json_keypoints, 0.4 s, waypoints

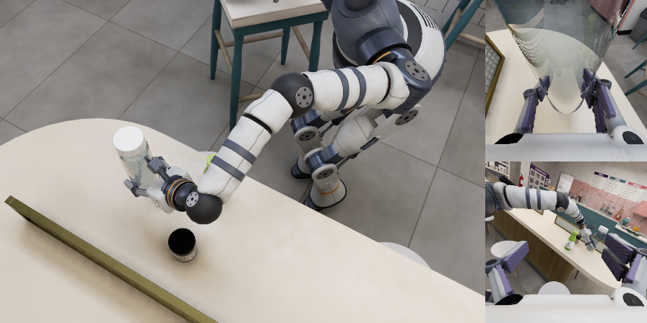R 314 -99 260, 22 97 -7, 91 -18 36, 120. L 661 227 89, 48 -71 -51, -82 -57 0, 58. Camera 576 695 892, -15 -48 -87, -96 27 2
{"right": {"points": [288.1, -215.7, 268.8, 250.3, -86.5, 234.8, 378.2, -111.4, 285.9]}, "left": {"points": [602.6, 312.3, 150.1, 628.4, 205.1, 88.7, 693.1, 249.5, 88.4]}}

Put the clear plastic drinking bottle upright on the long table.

{"right": {"points": [288.2, -215.8, 268.7, 250.2, -86.5, 234.8, 378.2, -111.3, 285.8]}, "left": {"points": [621.7, 290.9, 104.8, 647.6, 185.3, 44.3, 703.9, 219.8, 44.3]}}
